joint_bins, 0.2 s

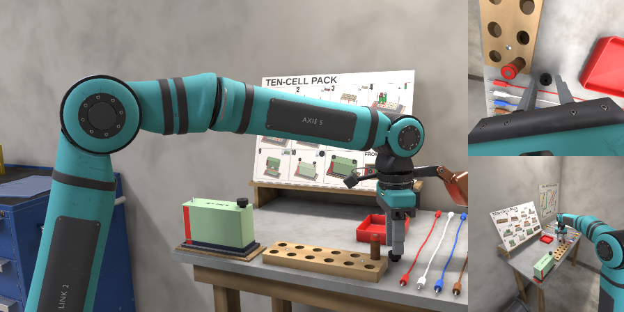R joints 5 11 93 0 76 19, 765 -66 35, -1 0 -100, 42 91 0, 36. Base. Camera 140 -806 412, 36 91 -19, 92 -38 -7

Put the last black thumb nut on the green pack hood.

128 128 130 127 125 141 83 128 128 128
